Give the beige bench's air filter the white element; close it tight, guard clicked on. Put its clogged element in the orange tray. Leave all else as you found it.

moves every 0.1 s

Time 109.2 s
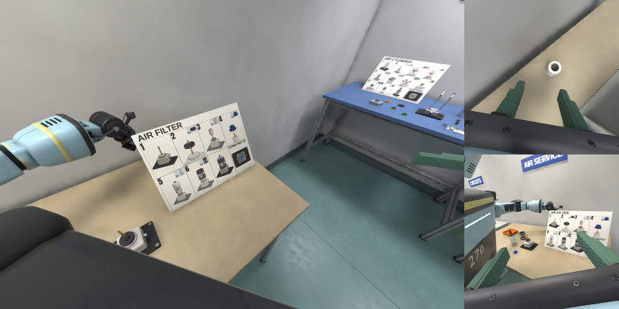C542 R571548281406507533532491594110e621603213 L409617387515587547595500470055e372560290 E515542

L525514528501506500500
L520512523501504500500
L511506513501502500500
hold
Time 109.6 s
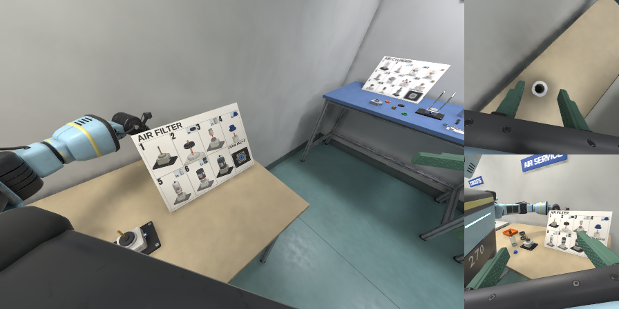C542 R571548281406507533532491594110e621603213 L417622396519587546593500464055e381564299 E515542

hold
hold
L502509506500500500492
L504518512e513505510
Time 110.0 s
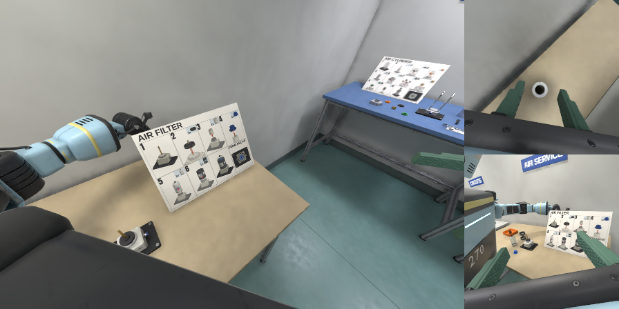C542 R571548281406507533532491594110e621603213 L418623397519586547593500464051e382565300 E515542

L504526510
L502527506
L500523502
L500515500
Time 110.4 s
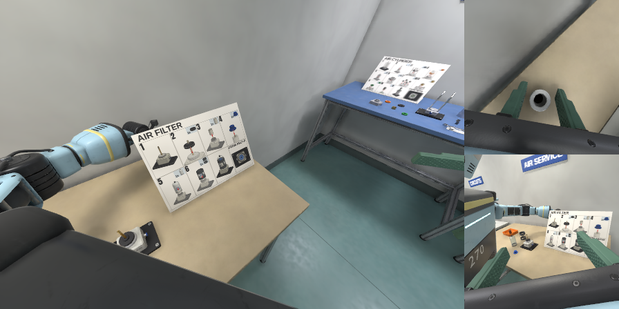C542 R571548281406507533532491594110e621603213 L419634400519587546593499464047e387569303 E515542

L500507500
L500503500
hold
hold
L500500500500500500478
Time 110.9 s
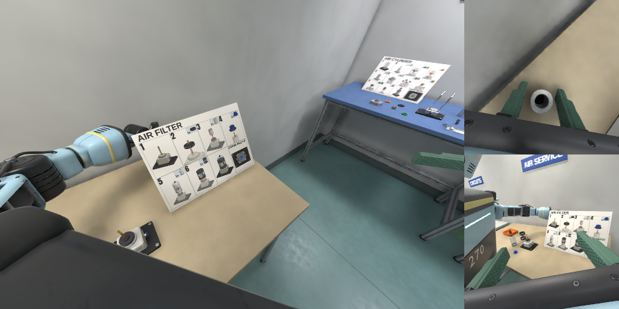C542 R571548281406507533532491594110e621603213 L419636400519586547593500464047e388570303 E515542

hold
hold
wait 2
L500500500500500500494
L500495500
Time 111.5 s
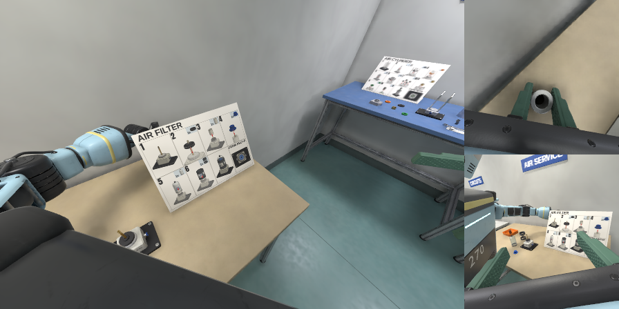C542 R571548281406507533532491594110e621603213 L419636400519586547593500464030e388570303 E515542

L500485500
L499471500500499500500
L499459499
L498449498500498500500
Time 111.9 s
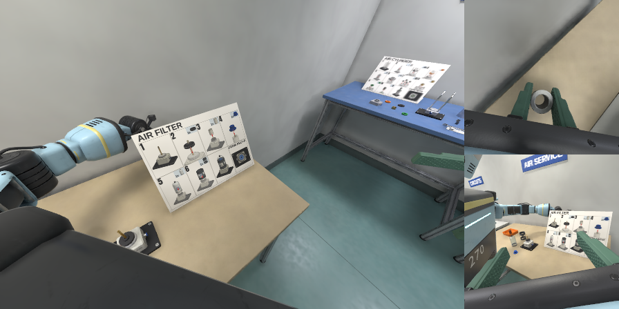C542 R571548281406507533532491594110e621603213 L418624400518586547593500464030e385565302 E515542

L497443496500498500500
L495441494500498500500
L494442492499497500500
L492442490499497500500
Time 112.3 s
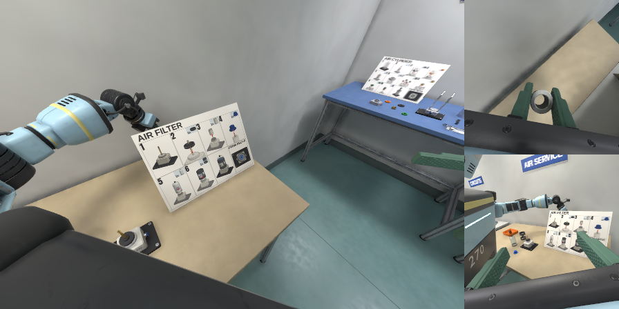C542 R571548281406507533532491594110e621603213 L416599398516586548595500468029e380556300 E515542

L490443487500498500500
L486446482500498499500
L482449477499498499500e486481485
L478456471500498500500
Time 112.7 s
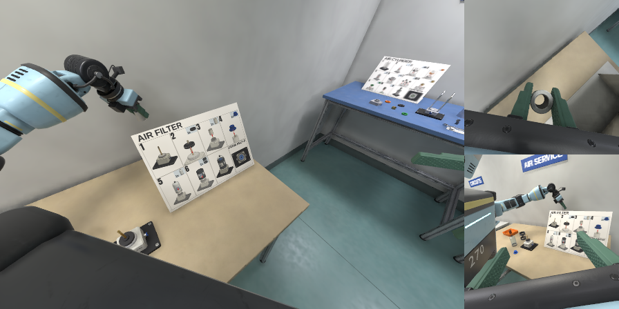C542 R571548281406507533532491594110e621603213 L410575390515586548596499471029e375548295 E515542

L473468465500497500500
L470487462
L469508461499498500500
L473529466499498500500
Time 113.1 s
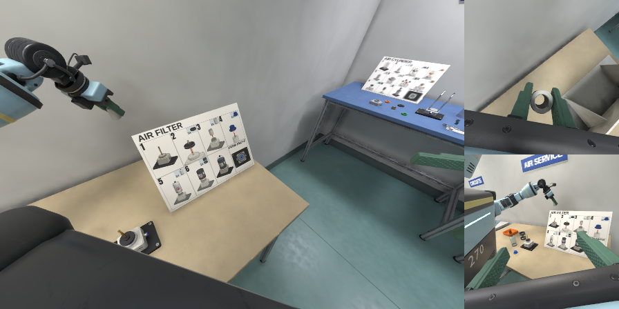C542 R571549281406507533532491594110e621603213 L398569374513586549597500475029e364547280 E515542

L479544473500498500500
L485553481500498500500
L490556488500498500500
L494551493500498500500
